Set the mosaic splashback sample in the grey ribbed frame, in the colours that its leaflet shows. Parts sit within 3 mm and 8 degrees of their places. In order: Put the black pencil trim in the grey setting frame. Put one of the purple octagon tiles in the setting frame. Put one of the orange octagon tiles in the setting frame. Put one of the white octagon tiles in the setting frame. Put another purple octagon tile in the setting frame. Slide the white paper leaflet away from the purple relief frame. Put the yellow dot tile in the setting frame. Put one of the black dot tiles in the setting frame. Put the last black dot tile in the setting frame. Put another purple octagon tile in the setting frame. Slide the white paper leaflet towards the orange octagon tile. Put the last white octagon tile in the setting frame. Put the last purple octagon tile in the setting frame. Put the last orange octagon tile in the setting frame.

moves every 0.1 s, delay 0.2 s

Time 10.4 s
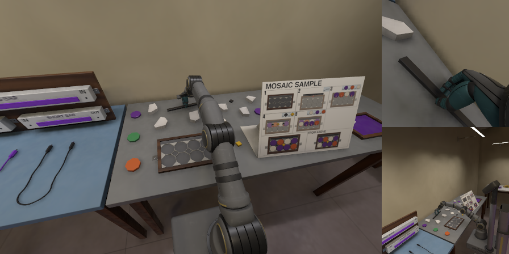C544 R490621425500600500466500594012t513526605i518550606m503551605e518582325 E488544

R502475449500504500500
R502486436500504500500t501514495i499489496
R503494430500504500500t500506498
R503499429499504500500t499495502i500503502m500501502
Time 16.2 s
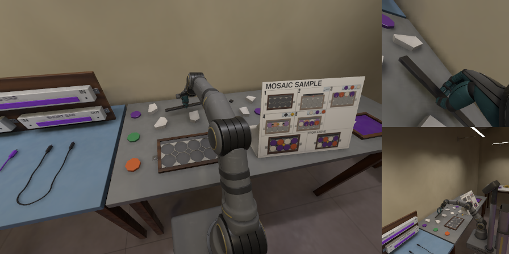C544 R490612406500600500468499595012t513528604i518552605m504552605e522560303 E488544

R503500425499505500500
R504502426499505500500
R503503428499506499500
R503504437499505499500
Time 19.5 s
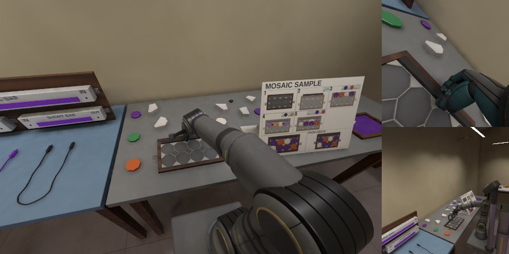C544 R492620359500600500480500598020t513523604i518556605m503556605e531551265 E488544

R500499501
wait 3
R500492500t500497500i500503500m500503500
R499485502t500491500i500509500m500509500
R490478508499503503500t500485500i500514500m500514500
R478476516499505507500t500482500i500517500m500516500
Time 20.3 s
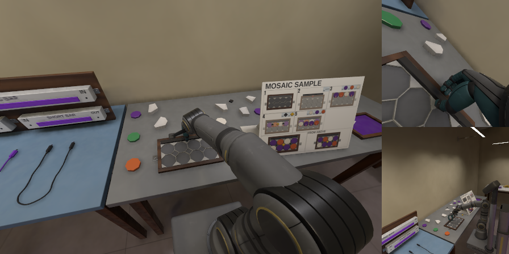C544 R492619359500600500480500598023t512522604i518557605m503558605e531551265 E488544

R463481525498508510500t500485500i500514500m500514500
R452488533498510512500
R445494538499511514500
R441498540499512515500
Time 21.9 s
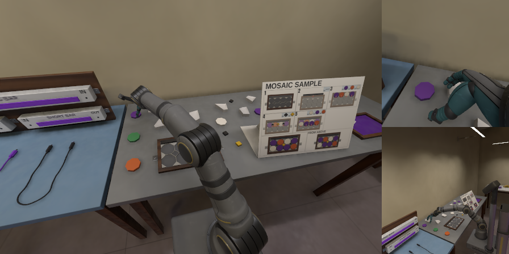C544 R429613400452587511523501597064t512501604i518577605m503578605e498575310 E488544

R489508508
R495506504
R499503502501501501500
R500501501
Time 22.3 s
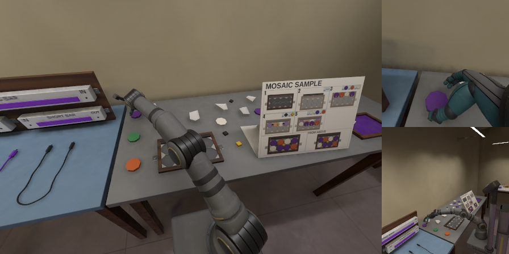C544 R422616404447584515528501596064t512501604i518577605m503578605e494582313 E488544

hold
hold
hold
hold
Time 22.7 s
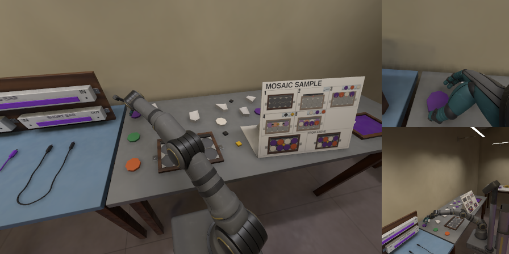C544 R422617404447583516529500596064t512501604i518577605m503578605e494582313 E488544

hold
R501499500
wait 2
Ri499501500m500499500
Rt500497500i498504500m500488498
R501499500t500493500i497508500m500473486
Rt500490499i496509499m501462467
Rt501491499i497507498m502472463
Rm501486474
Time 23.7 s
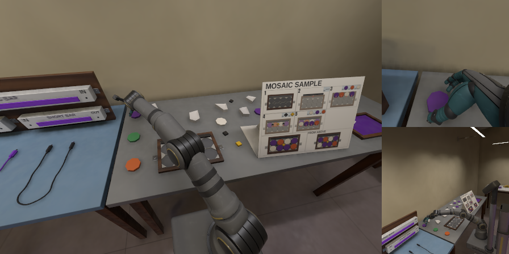C544 R422617404447583516529500596061t512495604i515585605m504551592e494582312 E488544

hold
Rm500499494
hold
hold
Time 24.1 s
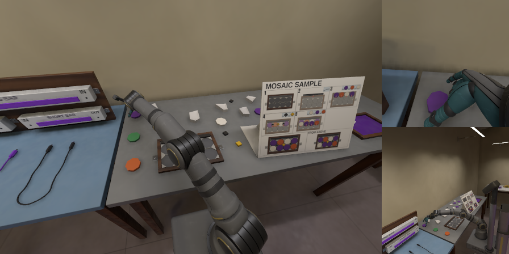C544 R422617404447583516529500596061t513489603i513589603m505537565e494582312 E488544

R500503500t500502501i500494502
R500506501500501501500t500508501i500489502
R499510501t500508502i500493502
R499511502t500505501i500492501m500500499
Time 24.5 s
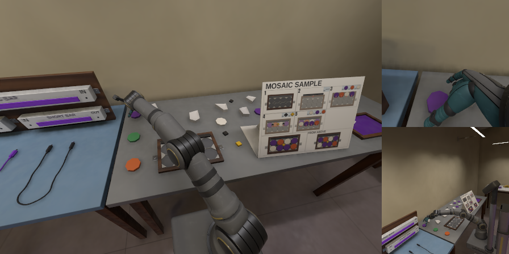C544 R421617404447583516529500596057t513491604i513584605m505537562e494582312 E488544

R500512501500501500500t499499500i499498500m501500500
R501512501t499502500i499496500
R501511500500501500500i500497500
R501508500i500497500
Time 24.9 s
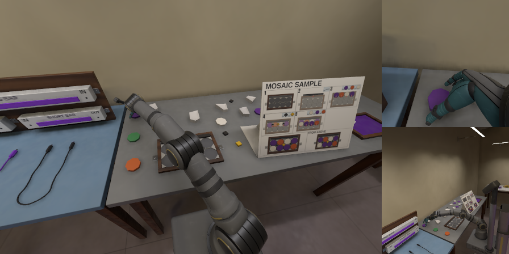C544 R421621405447583517530500595049t513495605i513577606m505537562e493582312 E488544

R501505500t500502500i500497500
Rt500503500i500497500
Ri500497500
Rt500503500i500497500
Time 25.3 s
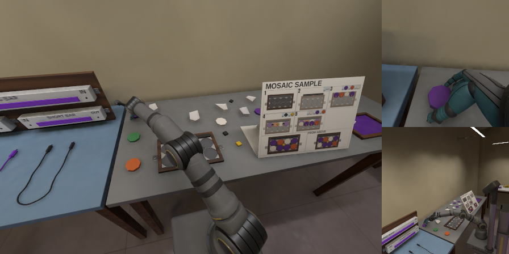C544 R421623405447583517530500595044t512499605i513574606m506537562e493583312 E488544

Rt500502500i500497500
Rt500502500i500497500
Rt500502500i500496500
hold
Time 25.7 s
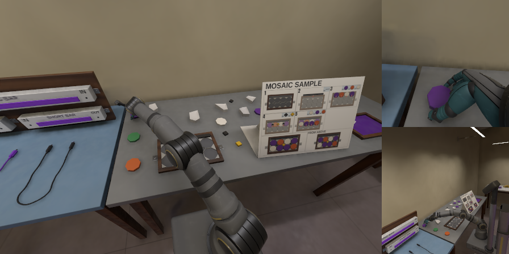C544 R421623405447583517530500595039t512502605i513571606m506537562e493583312 E488544

Rt500502500i500496500
Ri500501500
Rt500501500i500497500
Rt501505500i501492499m500500498
Rt501510500i501487498m500500497
Rt501511500
Rt501513499i501488498m500500497
Rm500500497
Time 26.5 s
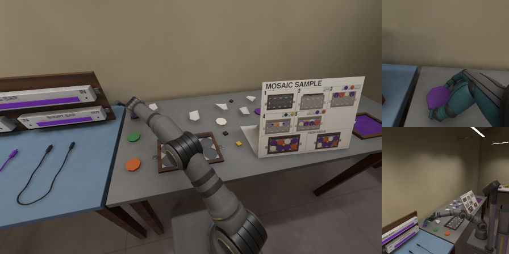C544 R421623405447583517530500595035t513504605i513566605m506537560e493583312 E488544

hold
Rm500500497
hold
R501498500
R501492500t500513500m500500498
R502484499
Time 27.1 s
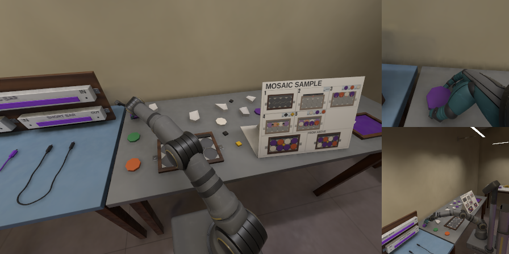C544 R421623405447583517530500595035t513504604i513566605m506537555e493583312 E488544

R508475491500502500500
R516470481500505500500m500501498
R526473466500507500500
R536480454500509500500
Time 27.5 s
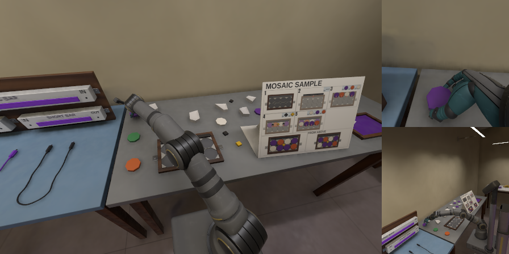C544 R423618402447583518532500595035t512504604i513566605m506537554e494579310 E488544

R543489446500510500500
R547495442499510500500
R548499441499511500500
R548501441499510500500
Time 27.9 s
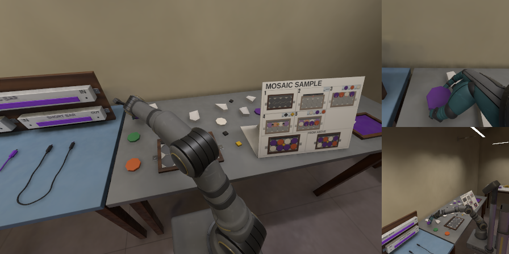C544 R434612388449583524541499591035t512504604i513566605m506538552e502562295 E488544

R545501444499510500500
R541501450499509499500
R532501460499507499500
R524501471499505499500
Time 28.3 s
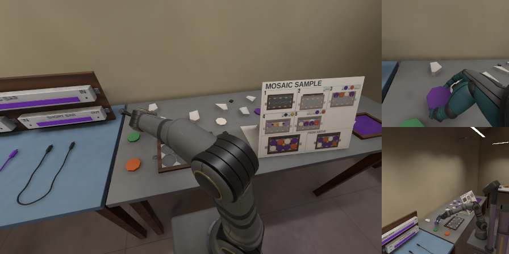C544 R448612370451582529550500586035t512504604i513566605m506538552e514554281 E488544

R514500483
R508500491
R503500497
hold
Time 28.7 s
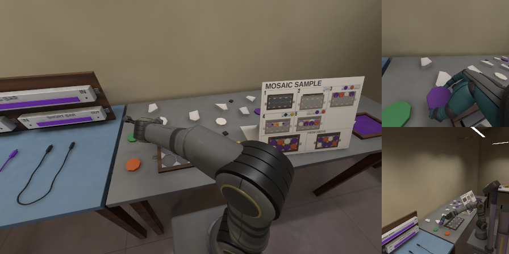C544 R454613363453583530554500584035t512504604i513566605m506538552e521552277 E488544

hold
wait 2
B496498500
B486491499
B472483498
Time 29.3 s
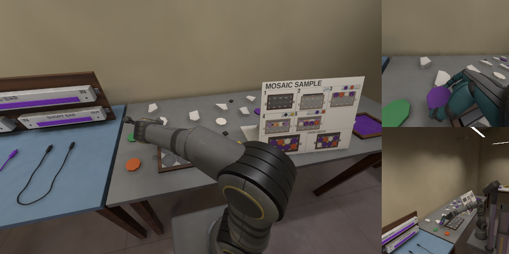C544 R454613363453583530554500584035t512504604i513566605m506538552e521552277 E488544

Rt502513500 B462477498
B457475498
B460476498
B470481498
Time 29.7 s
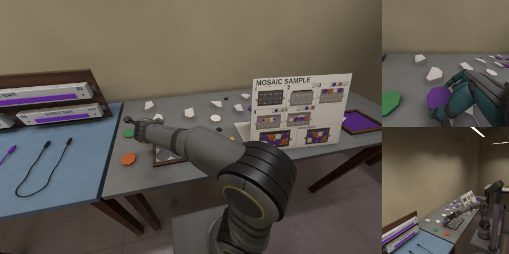C544 R458610357453583530555500584035t513504605i513566605m506538552e527548268 E488544

B484490499
hold
hold
hold
